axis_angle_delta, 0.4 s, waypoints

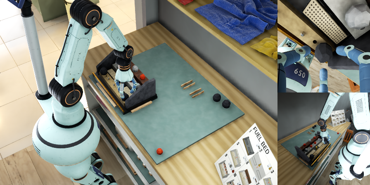R 296 25 103, -13 -12 -98, 25 -96 8, 57, tips 0 -37 146, 31 18 147, -32 18 146. Base. Camera -273 -1142 1436, 34 61 -72, 85 -53 -5

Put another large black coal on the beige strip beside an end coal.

position: 1.6 1.0 9.3; rotation: -0.10 0.99 -0.02 0.1; gripper: 6.5; thumb: 0.0 -0.2 0.0; index: 0.3 0.2 0.0; middle: -0.4 0.3 0.0
base: 0.0 0.0 0.0
